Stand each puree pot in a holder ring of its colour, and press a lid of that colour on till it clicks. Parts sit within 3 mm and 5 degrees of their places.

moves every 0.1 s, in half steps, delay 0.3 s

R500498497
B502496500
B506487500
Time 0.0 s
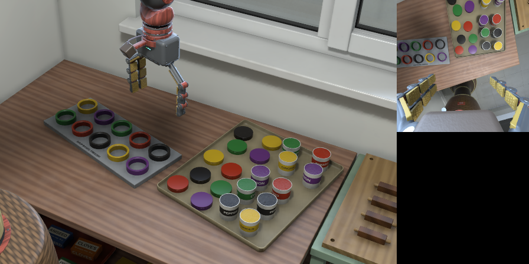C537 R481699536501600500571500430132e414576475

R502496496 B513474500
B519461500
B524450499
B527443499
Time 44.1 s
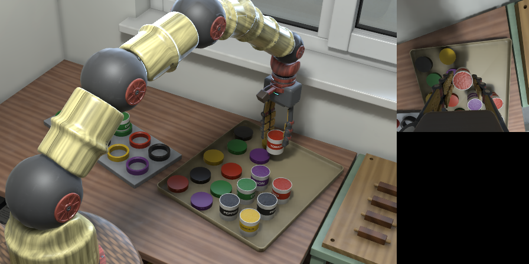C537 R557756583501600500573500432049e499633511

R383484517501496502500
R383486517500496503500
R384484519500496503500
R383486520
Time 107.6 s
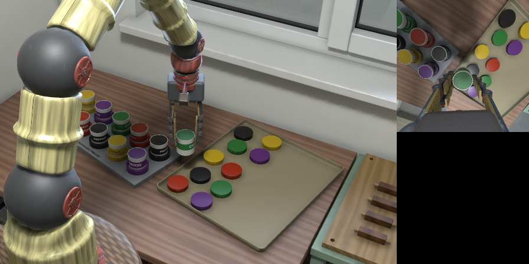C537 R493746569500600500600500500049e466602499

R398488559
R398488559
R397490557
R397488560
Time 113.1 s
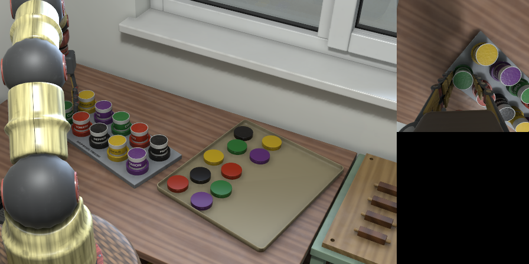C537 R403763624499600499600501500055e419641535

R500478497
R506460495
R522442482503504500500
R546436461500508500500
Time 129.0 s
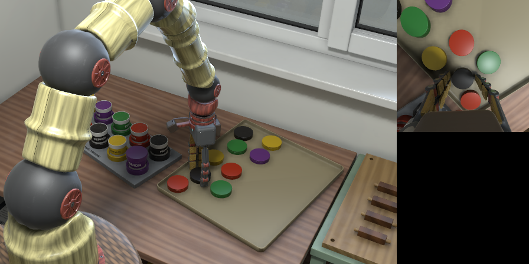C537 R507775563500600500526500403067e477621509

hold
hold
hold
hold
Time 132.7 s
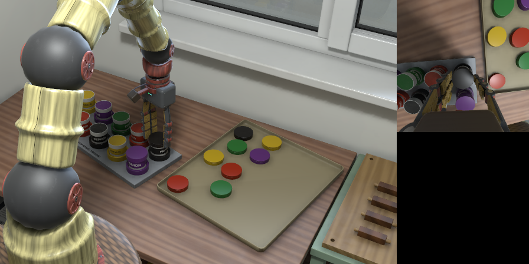C537 R477759584499600500570500429057e458614513

R498518494
R498526491
R497534490500500500500
R497540490
hold
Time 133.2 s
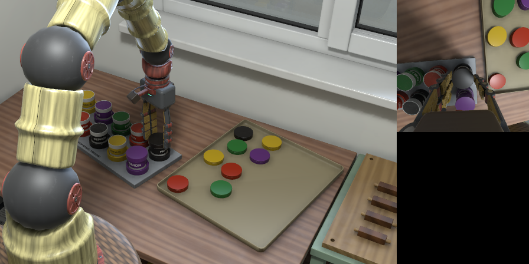C537 R477760584500600500570500429057e458615514

hold
hold
R498520491
R499504496
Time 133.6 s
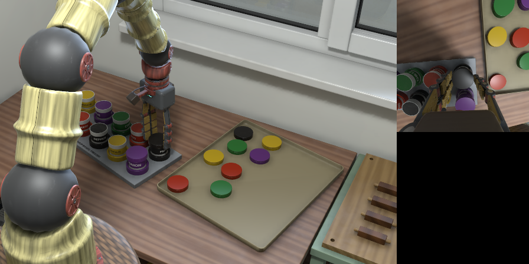C537 R477760584500600501570500429057e458615515

R499500496
hold
hold
R499494496
R499494496500500500500
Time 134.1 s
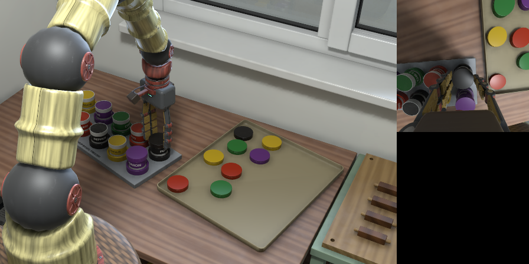C537 R477760584500600500571500429057e458615514

hold
hold
R499494496500500500510
hold
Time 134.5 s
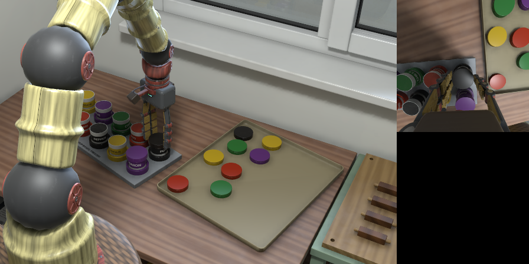C537 R477760584500600500571500429057e458615514

hold
hold
hold
hold
hold
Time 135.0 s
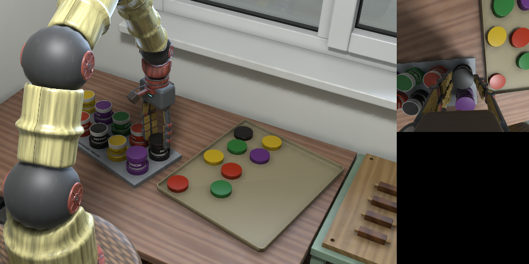C537 R477760584500600500571500429057e458614514

hold
R500496497
R500484497
R502468496
R523458481
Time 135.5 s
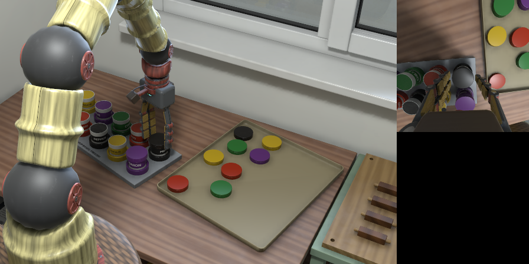C537 R477760583500600500571500429067e458614514

R551462459
R579480439
R592498429
R595514426
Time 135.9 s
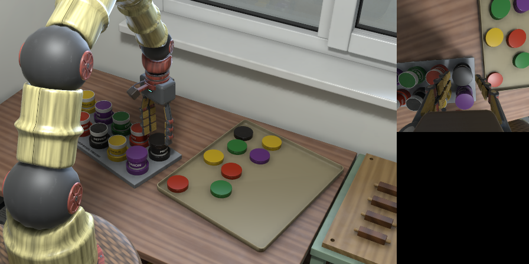C537 R478756583500600500571500429067e458611511

R595522426
R593526428500500500500
R592530426
R583534434
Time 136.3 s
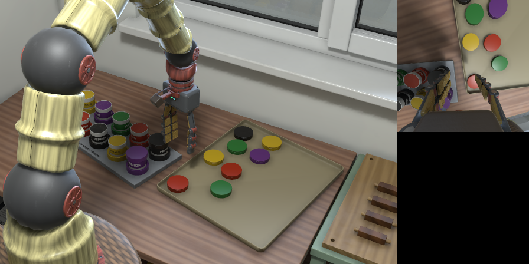C537 R495755569500600500571500429067e467608504

R572536442
R551538462
R531536475
R513528487
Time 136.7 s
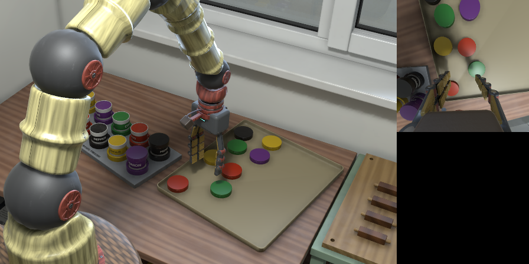C537 R513761555499600500571501429067e478610499

R504516492
R500504497
hold
hold
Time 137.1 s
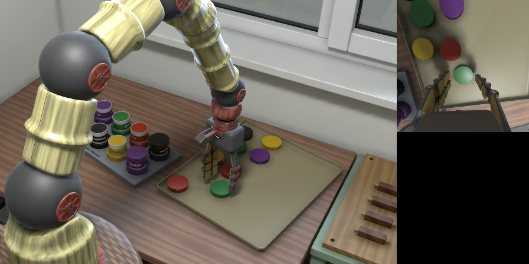C537 R521769550499600500571500429067e484615499

R500504497
R500510497
R500516497
R500516500
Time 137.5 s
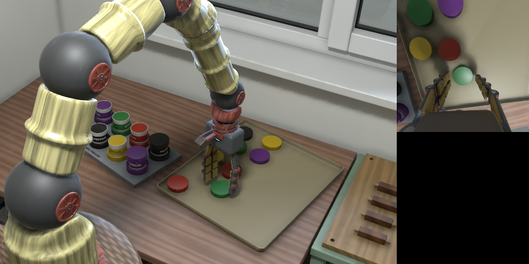C537 R521770550500600500571500429067e485616500

R499514498
R499508498
hold
hold
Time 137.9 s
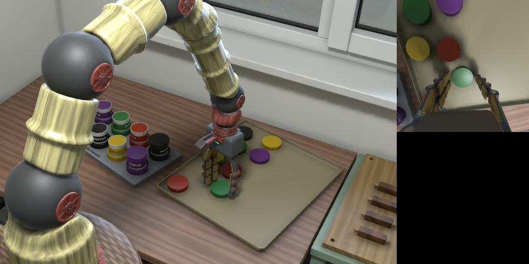C537 R521773550500600500571500429067e485618501

hold
R500496497500500500483
hold
hold
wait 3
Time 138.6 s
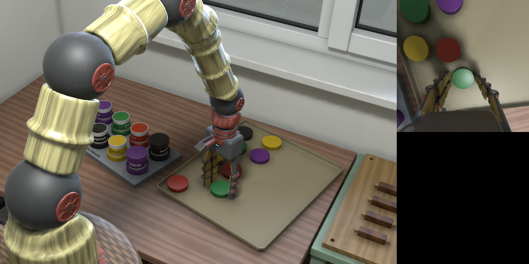C537 R521774550500600500571500429067e486619502

hold
hold
hold
hold
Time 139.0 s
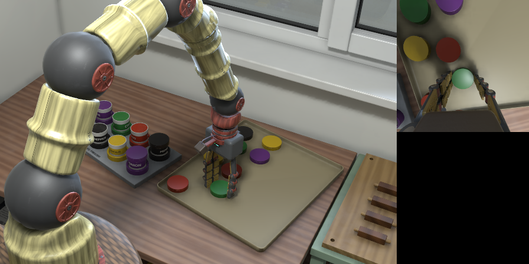C537 R521774550500600500571500429058e486619502

R499488498500500500504
R496470498
R485446507
R467428519
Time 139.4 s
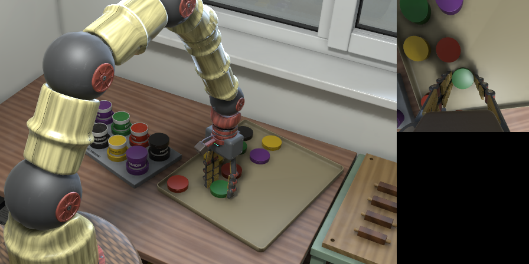C537 R521774550500600500571500429057e486619502

R442426533
R421436545
R410452554
R404464559
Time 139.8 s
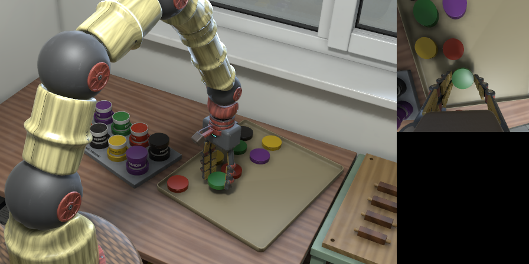C537 R519768551500600500571500429057e482613499

R400472557
R398478559
R398482559
R398486561
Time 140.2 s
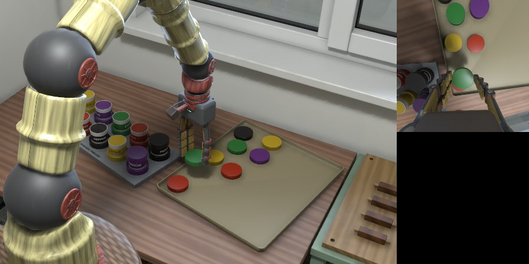C537 R501756563501600499571499429057e470607501

R398486561
R397486560
R397486560
R397486560
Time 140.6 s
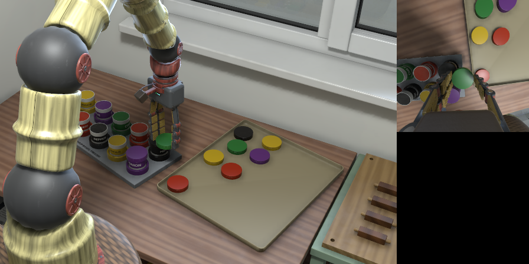C537 R480752575500600499571499429057e459607507

R398486561
R398486559
R399486560
R398484561
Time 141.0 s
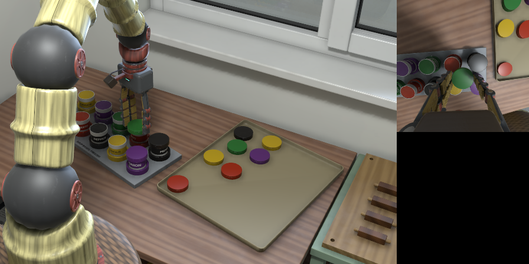C537 R460750588500600499571499429057e448609512

R397486560
R397488560
R398492559
R399496560
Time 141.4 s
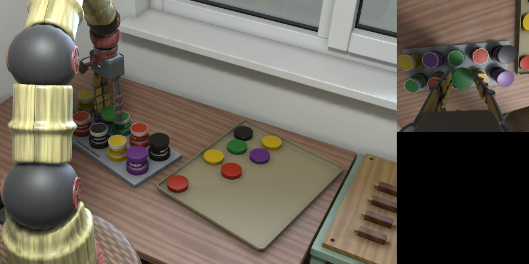C537 R439748601500600499571499429057e438614519

R404502556503500500500
R412512550
R430522538
R453528528
